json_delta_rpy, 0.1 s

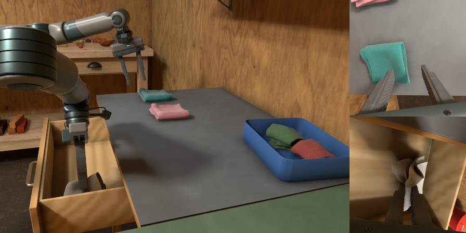R 570 -186 723, -1 -50 -87, 0 -87 50, 12. L 828 311 890, 24 0 -97, -97 0 -24, 57. Base. Camera 566 -939 1203, 31 88 -35, 95 -32 3

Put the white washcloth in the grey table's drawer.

{"right": {"position": {"x": 0.1, "y": 4.8, "z": -4.7}, "rotation": {"roll": 1.0, "pitch": -0.2, "yaw": 0.1}, "grip": 0.08}}
